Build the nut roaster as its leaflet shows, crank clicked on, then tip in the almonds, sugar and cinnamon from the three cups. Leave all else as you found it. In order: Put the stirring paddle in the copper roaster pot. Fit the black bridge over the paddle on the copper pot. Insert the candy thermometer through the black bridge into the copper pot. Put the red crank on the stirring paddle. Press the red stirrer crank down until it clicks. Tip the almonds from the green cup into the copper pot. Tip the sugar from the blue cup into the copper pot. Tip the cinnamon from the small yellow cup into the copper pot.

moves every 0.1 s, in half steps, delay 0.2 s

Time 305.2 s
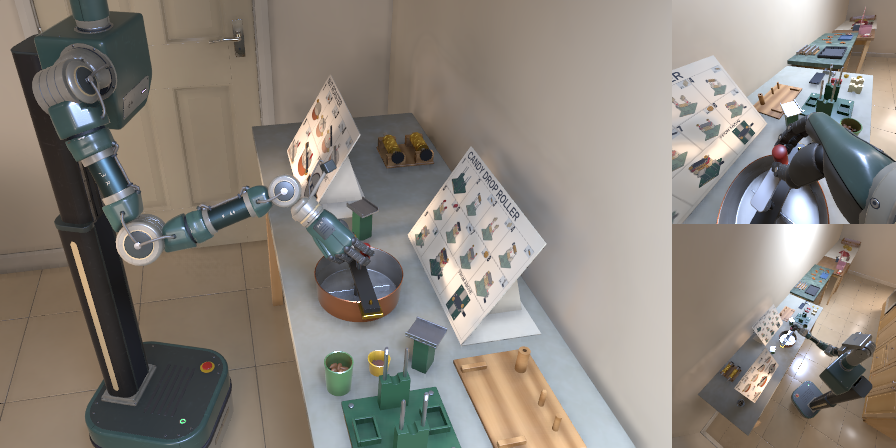C535 R515715531561575527539501408016t515529624i525560625m506562625r490543556l478542551e396702527

R498512504
R497514502
R497518502
R498520501
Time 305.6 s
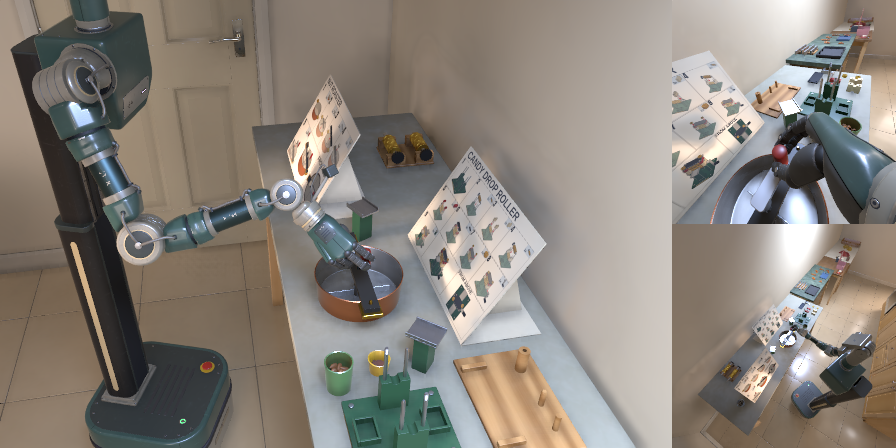C535 R515717531560575526539500408016t515529624i525560625m506562625r490543556l478542551e395702528

R500516503
R500510503
hold
R497500502
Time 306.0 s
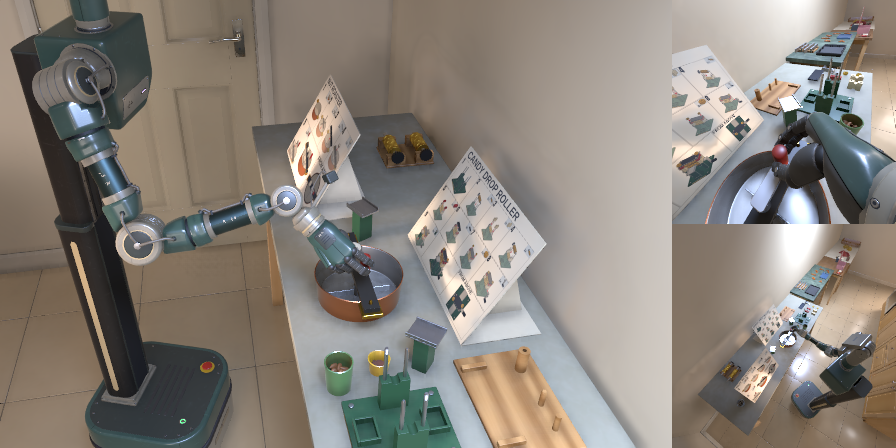C535 R515721531560575526539500408016t515529624i525560625m506562625r490543556l478542551e395703528

hold
Ri497486495m500493498
hold
hold
hold
